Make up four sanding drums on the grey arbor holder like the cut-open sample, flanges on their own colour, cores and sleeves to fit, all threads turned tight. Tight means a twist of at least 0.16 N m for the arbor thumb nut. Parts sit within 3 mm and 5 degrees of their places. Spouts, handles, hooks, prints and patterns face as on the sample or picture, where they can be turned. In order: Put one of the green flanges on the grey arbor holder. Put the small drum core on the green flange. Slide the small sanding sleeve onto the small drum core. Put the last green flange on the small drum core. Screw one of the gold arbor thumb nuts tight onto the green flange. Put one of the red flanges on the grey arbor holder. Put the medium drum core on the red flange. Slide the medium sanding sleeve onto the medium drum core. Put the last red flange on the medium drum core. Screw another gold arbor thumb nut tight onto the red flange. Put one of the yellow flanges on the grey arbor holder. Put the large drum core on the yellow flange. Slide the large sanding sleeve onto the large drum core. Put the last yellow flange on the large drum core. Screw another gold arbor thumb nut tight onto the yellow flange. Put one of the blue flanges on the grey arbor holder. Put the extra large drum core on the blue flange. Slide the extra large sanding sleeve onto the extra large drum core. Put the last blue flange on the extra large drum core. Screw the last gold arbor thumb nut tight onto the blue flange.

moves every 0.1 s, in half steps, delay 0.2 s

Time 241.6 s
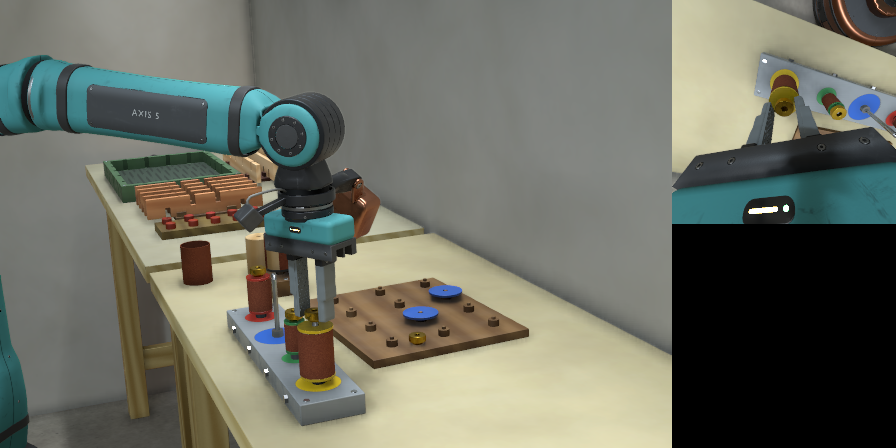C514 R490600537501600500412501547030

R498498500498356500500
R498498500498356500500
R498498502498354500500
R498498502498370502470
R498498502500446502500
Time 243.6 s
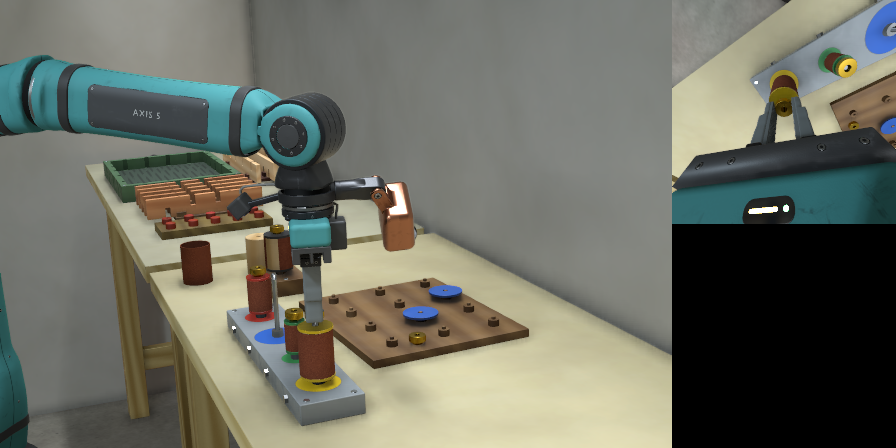C514 R490600537500600500513500599022

R500498500500646498500
R500498500500646498500
R498498500500646498500
R498498498500646498500
R498498498500644498500
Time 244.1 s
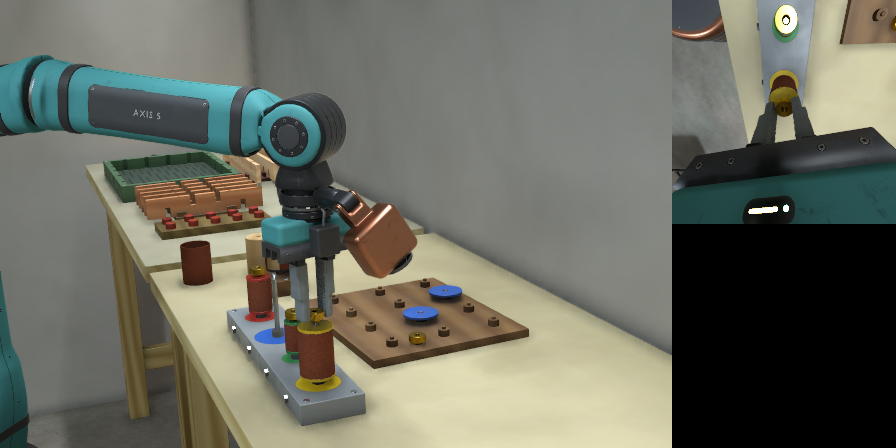C514 R490600538500600500592500538022

R498498498500644498500
R498498498500644498500
R498498498500646498500
R498498498500646500500
R498498498500646500500
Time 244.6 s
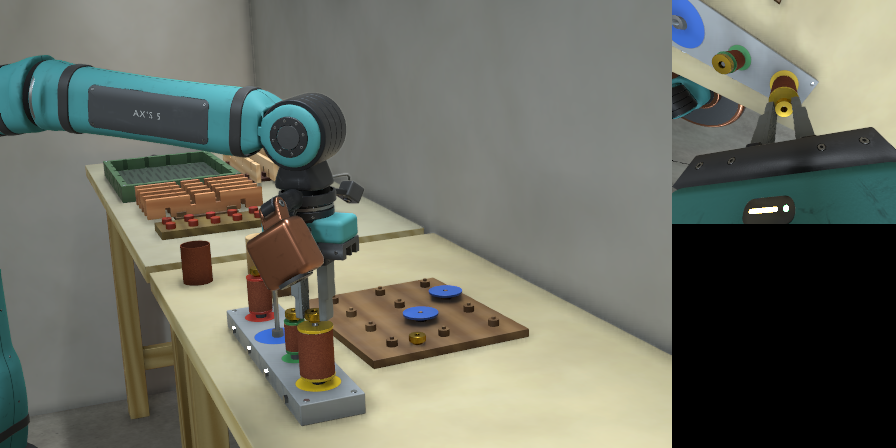C514 R490600538500600501580500440022

R498498498500646500500
R498498498500638500500
R496498501500598500500
R496498501500554500500
hold
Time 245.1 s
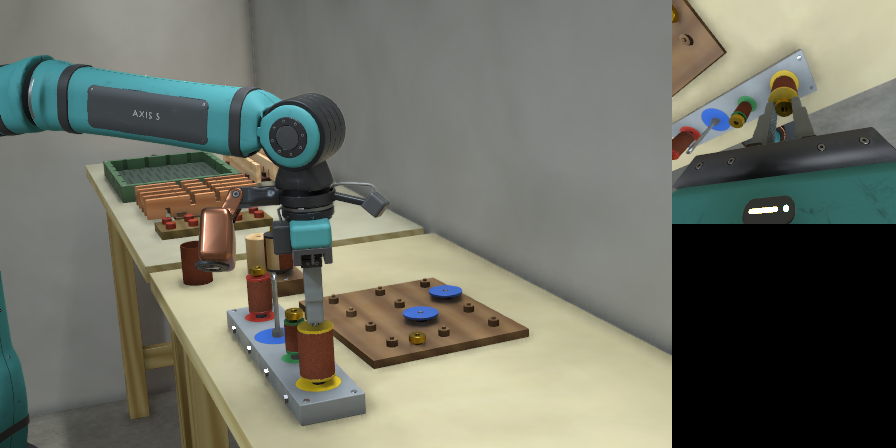C514 R490600537500600500494500400022

hold
hold
hold
R496498501498452500510
R496498501498406500508
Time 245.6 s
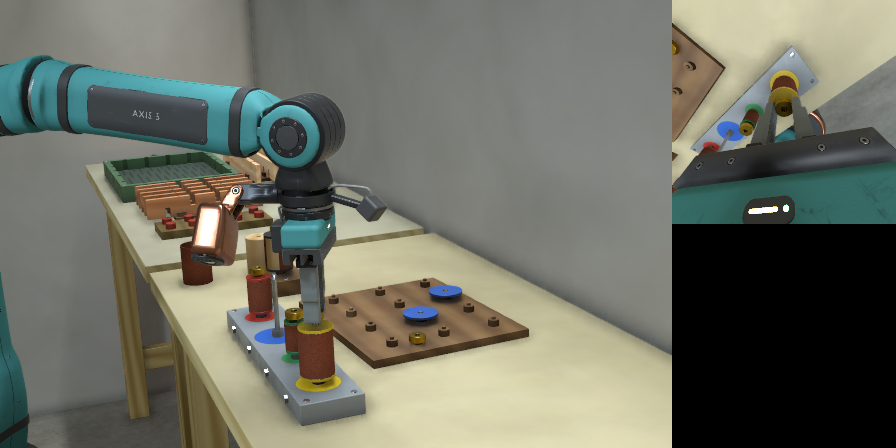C514 R490600537500600500485500401022

R496498501498368500500
R498498500500358500500
R498498500500356500500
R498496500500354500500
R498496500500354498500
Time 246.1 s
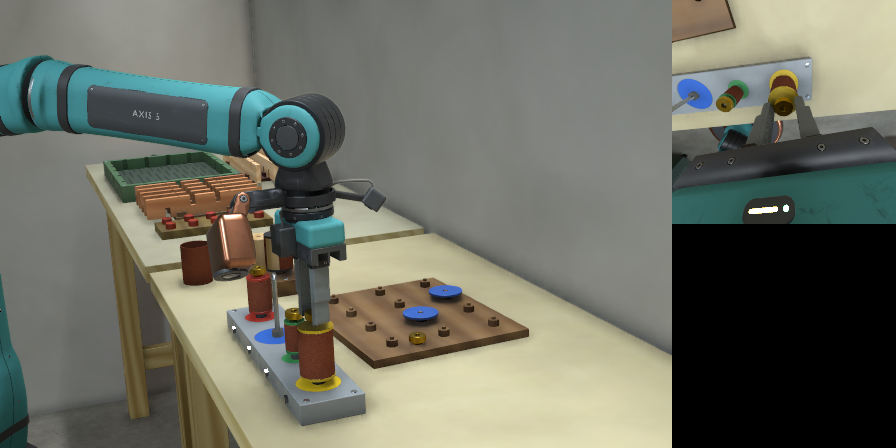C514 R490600537500600500562500422030

R498496502500354498500
R498498502500356498500
R497498503498356498500
R496498501498354498500
R496496501498354500500
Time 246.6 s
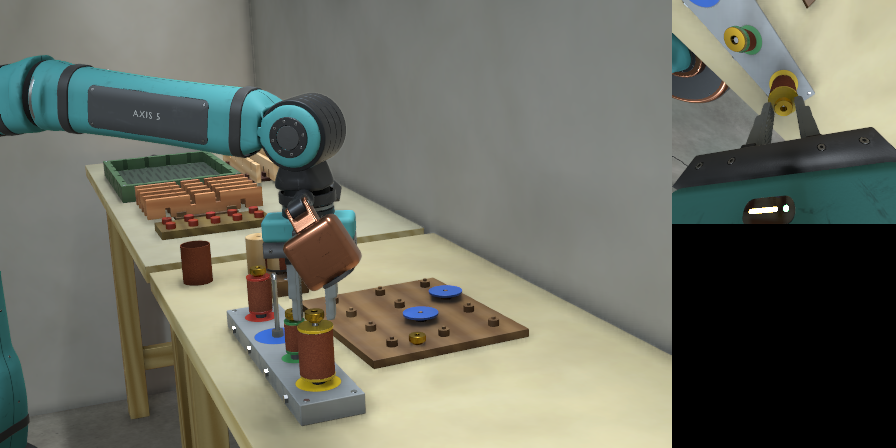C514 R490600537500600500599500514030

R498496500500354500500
R498498500500354500500
R498498500500356500500
R498498500500356500500
R498498502500356500500
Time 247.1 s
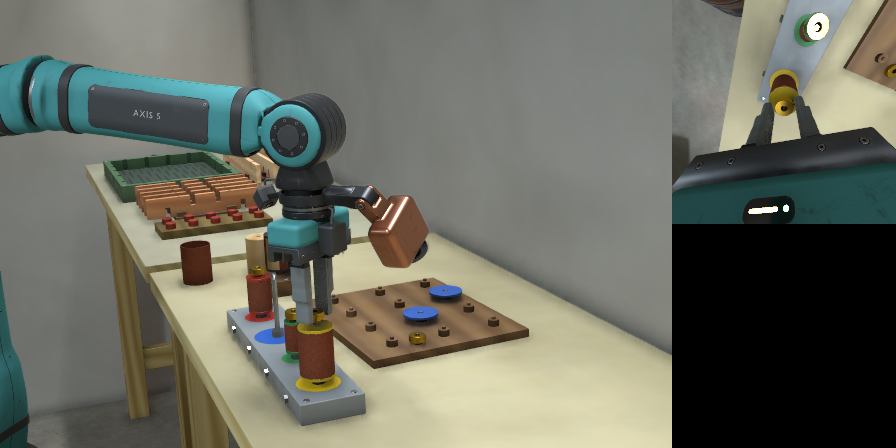C514 R490600537500600500537500593030

R498498502500354500500
R498498502500354500500
R496496501500354500500
R498496500500354500500
R498498500500354500500
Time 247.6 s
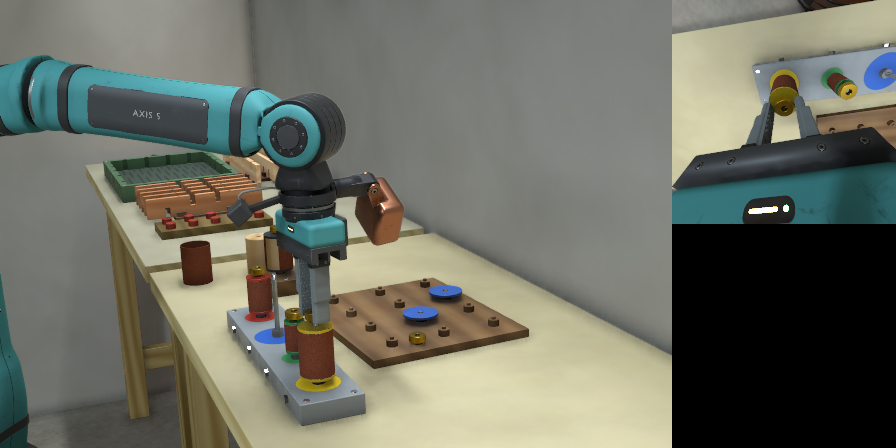C514 R490600537500600499438501579030

R498498500500356502500
R498498500500356502500
R498498500500356502500
R498498502500354500500
R497498503500354500500
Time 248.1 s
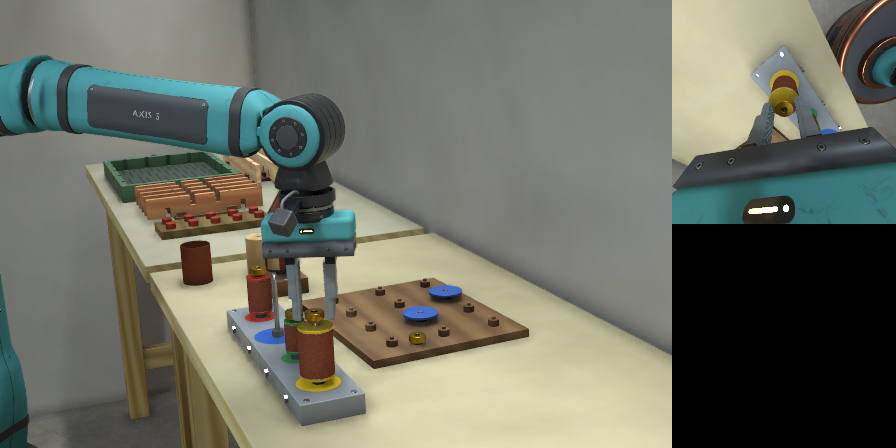C514 R490600537500600500401500486030

R497496503500370500470
R498496500500448500500
R498498500500536500500
R498498500500606500500
R498498500500636500500
